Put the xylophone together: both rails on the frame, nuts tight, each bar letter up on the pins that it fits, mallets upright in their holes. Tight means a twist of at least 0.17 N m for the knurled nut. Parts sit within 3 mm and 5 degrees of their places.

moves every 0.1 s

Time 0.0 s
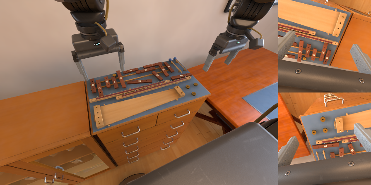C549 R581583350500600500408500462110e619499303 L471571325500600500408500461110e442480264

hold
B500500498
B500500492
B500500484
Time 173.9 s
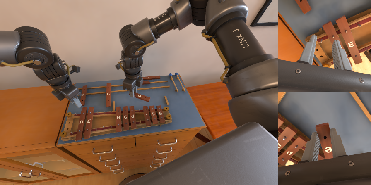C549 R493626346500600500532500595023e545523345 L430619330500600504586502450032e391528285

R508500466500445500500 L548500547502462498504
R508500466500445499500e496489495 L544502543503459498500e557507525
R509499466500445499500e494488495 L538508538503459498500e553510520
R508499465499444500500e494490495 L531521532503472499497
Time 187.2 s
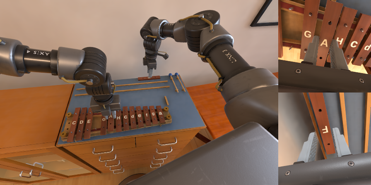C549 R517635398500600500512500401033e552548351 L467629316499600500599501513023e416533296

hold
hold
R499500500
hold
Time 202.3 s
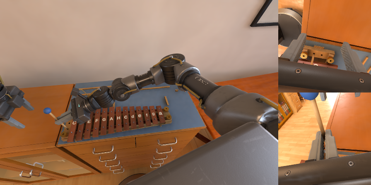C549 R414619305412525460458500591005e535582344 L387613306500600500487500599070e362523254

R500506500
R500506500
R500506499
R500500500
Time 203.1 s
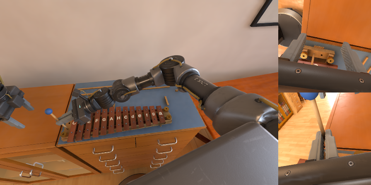C549 R414620305412524460458500591005e535583344 L387613306500600500487500599070e362523254

hold
hold
R500498500
hold
R500501500
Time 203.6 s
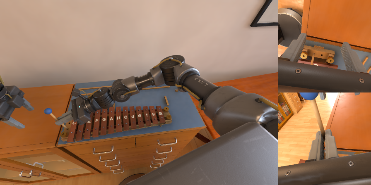C549 R414620305412524460458500591005e535583344 L387613306500600500487500599070e362523254

R500505500501500499500
R500506499
R500499500500500500500
hold
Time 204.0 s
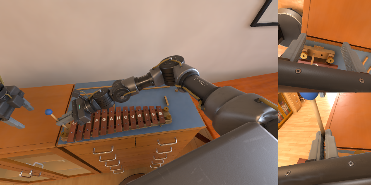C549 R414620305412525460459500591005e535583344 L387613306500600500487500599070e362523254

hold
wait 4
R500499500
hold
R500501500
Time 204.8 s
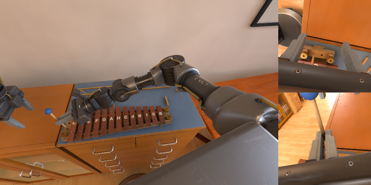C549 R414620305412525460458500591005e535583344 L387613306500600500487500599070e362523254

R500504499
R500506499
R499507499
R499506499
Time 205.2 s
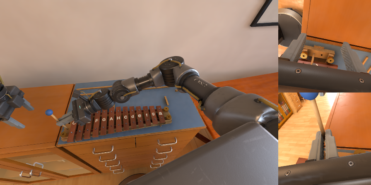C549 R414622305412525460458500591005e534584344 L387613306500600500487500599070e362523254

R499506499
R500506499
R499503499500500500500
hold
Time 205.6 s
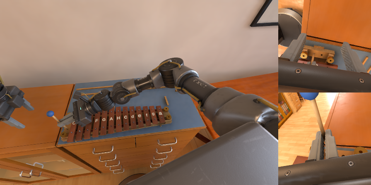C549 R414624304412525460459500591005e534585343 L387613306500600500487500599070e362523254

hold
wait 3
R500500500500500500514
R500500500500500500510
hold
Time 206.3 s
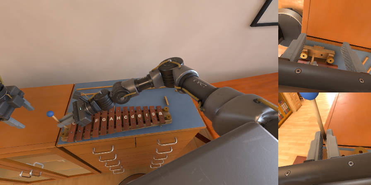C549 R414624304412526460458500591017e534585343 L387613306500600500487500599070e362523254

R500499500
R501499500
R505499502
R511500505
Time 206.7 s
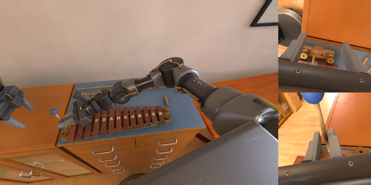C549 R414624305412525460458500591015e535585343 L387613306500600500487500599070e362523254

R514500506
R513500505
R508500504
hold
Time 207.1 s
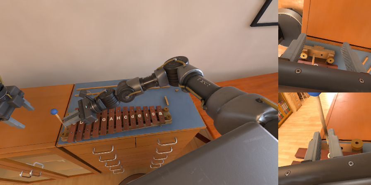C549 R419624307412525460459500591015e539585345 L387613306500600500487500599070e362523254

hold
hold
R498499500497500504500
R496498499495500507500
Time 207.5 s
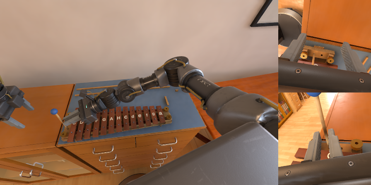C549 R419623307411523460459500591015e540586344 L387613306500600500487500599070e362523254

R493499497496500505500
R490498495498500502500
R491499496
hold
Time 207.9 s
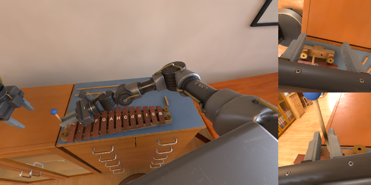C549 R415623305411518459458502591015e537589342 L387613306500600500487500599070e362523254

hold
R501500500500500500485
hold
hold
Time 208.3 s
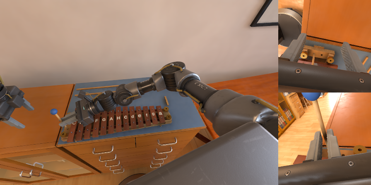C549 R415623305411518459458502591006e537590342 L387613306500600500487500599070e362523254

R500500500
hold
R499500499501500499500
R498500498503500497500
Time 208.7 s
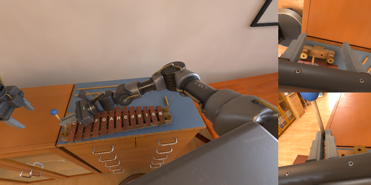C549 R415623306411518459459502591005e537589342 L387613306500600500487500599070e362523254

R497500497504500496500
R497500497503500496500
R498500498502500497500
R499500499501500499514
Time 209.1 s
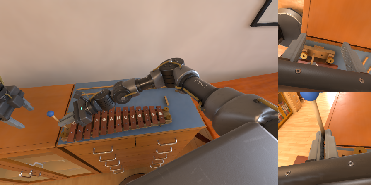C549 R414623305412525460459500591005e535585343 L387613306500600500487500599070e362523254

R500500499500500500510
hold
hold
R501499500
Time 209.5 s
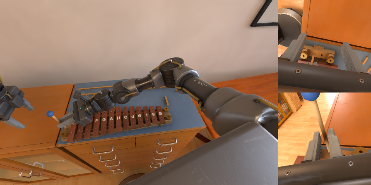C549 R414623304412525460459500591015e535585343 L387613306500600500487500599070e362523254

R505499503
R510500505
R514500506
R514500505
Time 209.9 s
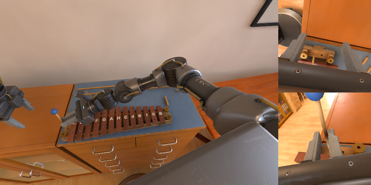C549 R418623306412525460459500591015e538585344 L387613306500600500487500599070e362523254

R508500504
R503500501
hold
hold
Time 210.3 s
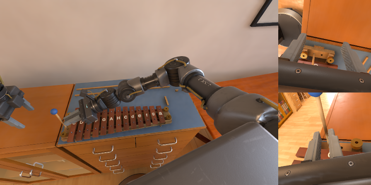C549 R420623307412525460459500591015e540585345 L387613306500600500487500599070e362523254

hold
R497499500497500503500
R494499499495500506500
R491500497496500505500
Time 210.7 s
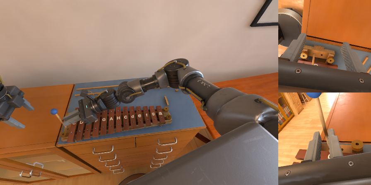C549 R418623307411520459459501591015e540588344 L387613306500600500487500599070e362523254

R489500496
R492500496
hold
R500500500
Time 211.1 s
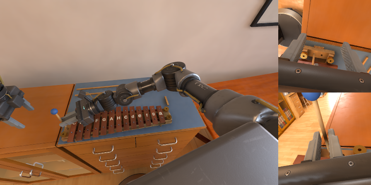C549 R416623306411518459459502591015e538590342 L387613306500600500487500599070e362523254

R501500500500500500485
hold
R500500500
hold
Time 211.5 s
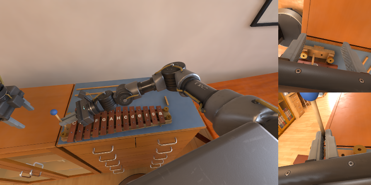C549 R415623306411518459459502591005e537590342 L387613306500600500487500599070e362523254

hold
R499500499501500499500
R498500498502500497500
R497500497503500496500
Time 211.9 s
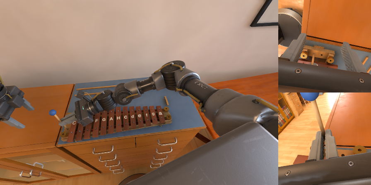C549 R415623305411521459459501591005e537588343 L387613306500600500487500599070e362523254

R497500497504500496500
R498500498
R499500499501500499515
R499500499500500500510
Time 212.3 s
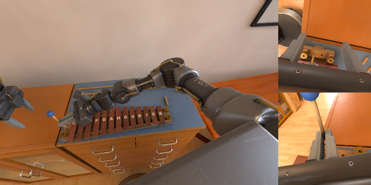C549 R414623305412526460459499591008e535585343 L387613306500600500487500599070e362523254

hold
R500500500
R501499501
R506499503
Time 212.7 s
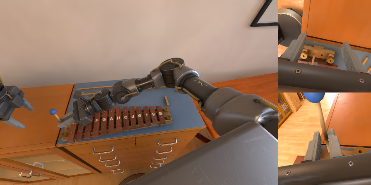C549 R414623305412525460459499591015e535586343 L387613306500600500487500599070e362523254

R511499504e509495504
R513500505
R513500505
R508500504
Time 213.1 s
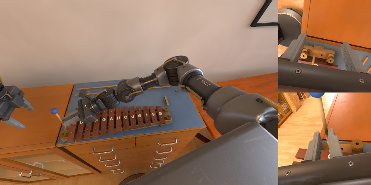C549 R419623307412525460459499591015e539584345 L387613306500600500487500599070e362523254

hold
R500500500
R500500500
hold
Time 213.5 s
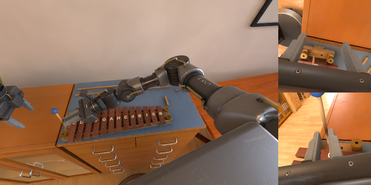C549 R420623307412525460459499591015e540584345 L387613306500600500487500599070e362523254

R503498502499501499500
R508496505498502498500
R519496512497506494500
R534499520494510489500
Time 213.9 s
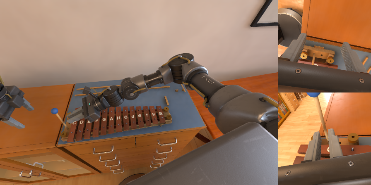C549 R425622310411529465464505593015e544582346 L387613306500600500487500599070e362523254

R549502529491514485504
R559503534490517482500e552474508
R564503536489518480500e554466506
R565504537489518479500
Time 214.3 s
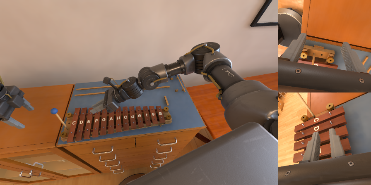C549 R449623324414548480491525596019e564572349 L387613306500600500487500599070e362523254

R564504537488518479500
R564504536488518479500
R566504537489519479500e539464493
R567504536489519479500
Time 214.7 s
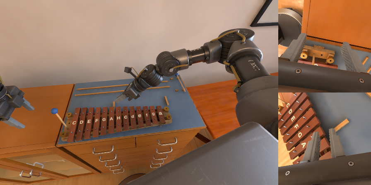C549 R475625339427568492525538589019e584559347 L387613306500600500487500599070e362523254

R567504536489519479500
R567505536488518479500
R567503536488518479504e521475490
R568503535488518479500e516476491
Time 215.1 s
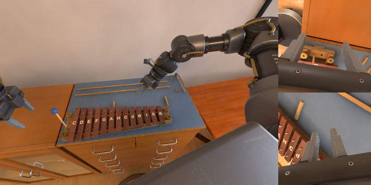C549 R503626353447585495557539572023e596549343 L387613306500600500487500599070e362523254

R568503534489519478500e511478493
R569503534488519478500e503483496
R567501534488518479500e497484499
R568501534488518479500
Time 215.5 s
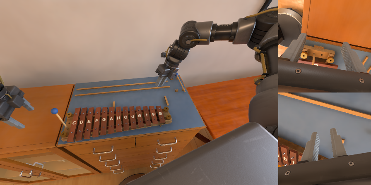C549 R531627367472596491583529547023e599542341 L387613306500600500487500599070e362523254

R568501534489519478500
R567501533489519478500
R563501531489518479500
R556504526490516481500
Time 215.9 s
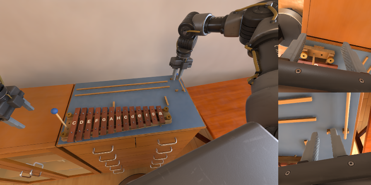C549 R557628380496598480598509520023e591539343 L387613306500600500487500599070e362523254

R541508519493512486500
R522514511
R508514505499501497500
R503509501
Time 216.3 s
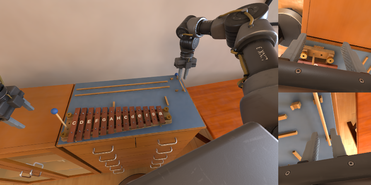C549 R566633384503597475599500512023e583542347 L387613306500600500487500599070e362523254

hold
hold
hold
R499504500
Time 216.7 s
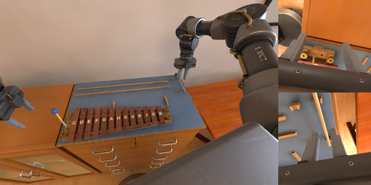C549 R566633384503597475599500513023e582543347 L387613306500600500487500599070e362523254

R499509500
R500517499
R500521500501500501500
R500519500
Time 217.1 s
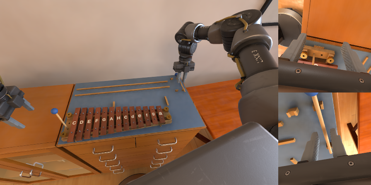C549 R566640384503597475599500513023e582547348 L387613306500600500487500599070e362523254

R500513500
R500506500
R500502499500500500477
hold
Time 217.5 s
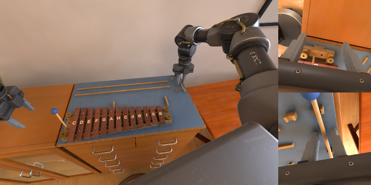C549 R566643384503597475599500513018e582549348 L387613306500600500487500599070e362523254

hold
hold
hold
hold
R499498500
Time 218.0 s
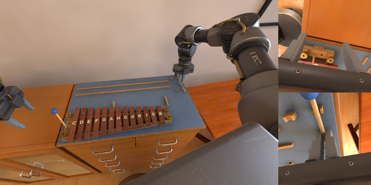C549 R566643384503597475599500513005e582549348 L387613306500600500487500599070e362523254

R499492500
R499482500e499486499
R497466498e501475497
R491452495e501467495
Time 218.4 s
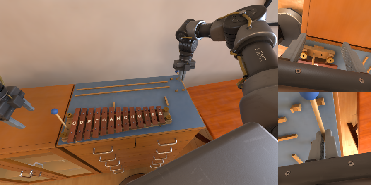C549 R565633383503597476599501513005e583543347 L387613306500600499487501599070e362523254

R479446489e499461493
R467450483500499501500e499464492
R460465482505491508500e517478489
R457480483509484517500
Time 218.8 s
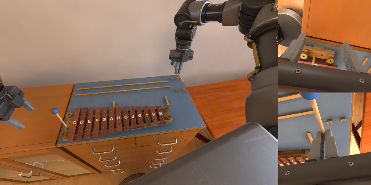C549 R552616378498598481598506521005e586530344 L387613306500600500487500599070e363523254

R450490480511480522500
R442496476511480523500
R435498473511481522500
R433498472511482521500e511512498
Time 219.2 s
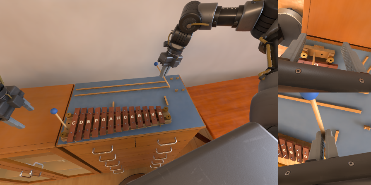C549 R527614368472596492583528549005e596533340 L387613306500600500487500599070e361523254

R432498471510483520500e504510501
R433498470510483520500
R434499470510483520500
R435498471510482521500
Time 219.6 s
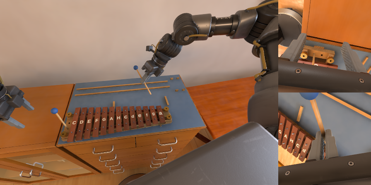C549 R501613356450586496559538571005e595537342 L387612306500600500487500599070e362523254

R435498470510482520500e482519511
R434498470510483520500e476520512
R433497469510483520500e473523513
R434497469510483520500e467528512
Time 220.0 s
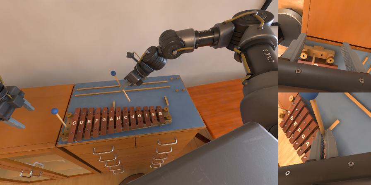C549 R474612343430571492528538588005e585546347 L387613306500600500487500599070e362523254

R435497468511483520500e464529511
R436498468511483520500e460531510
R436496469510483520500e457531507 Le500500500
R436497468510483520500e454534504
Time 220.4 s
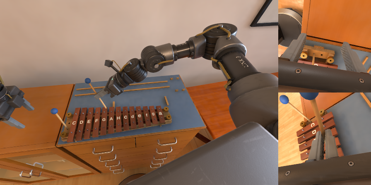C549 R448610330417552481496528596005e569556350 L387613306500600500487500599070e362523254

R436497468511483520500e452532501
R437497468511483520500e448532497
R442497470510484519500e449528494
R450498474508486517500
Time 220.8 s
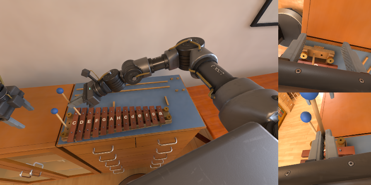C549 R424609317412533467468510594005e548568350 L387613306500600500487500599070e362523254

R464501481507489513500
R477504487505492510500
R486511492
R491517495
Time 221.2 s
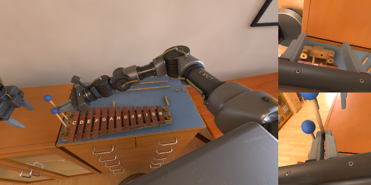C549 R414611312412525460459500591005e537575347 L387613306500600500487500599070e362523254

R495519498
R498517500
R499510500
hold
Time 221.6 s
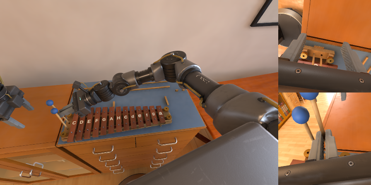C549 R413617312412525460459500591005e535579345 L387613306500600500487500599070e362523254

hold
hold
R500501499
R500504500
R500506500
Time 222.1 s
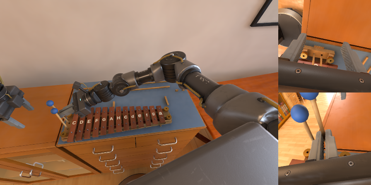C549 R413618312412525460459500591005e535580345 L387613306500600500487500599070e362523254

R500506500500500501500
R500506500
R500506500
R500506500
